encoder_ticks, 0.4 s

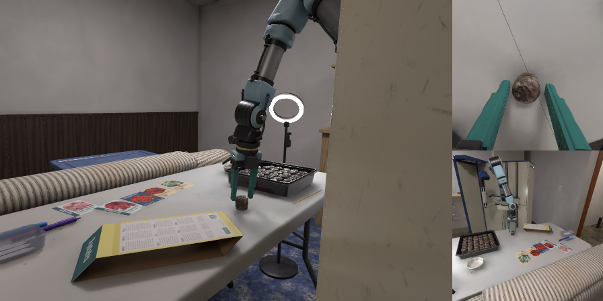R joints 78 39 30 137 88 -21 108, 389 -438 43, 5 -13 -99, -95 -30 -1, 46. Torso joints 644. Camera 525 333 313, -11 -98 -17, -99 11 2
2938,2496,2392,3607,3051,1812,3273,46,644

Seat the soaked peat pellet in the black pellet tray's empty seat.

2937,2497,2392,3607,3051,1811,3279,40,644
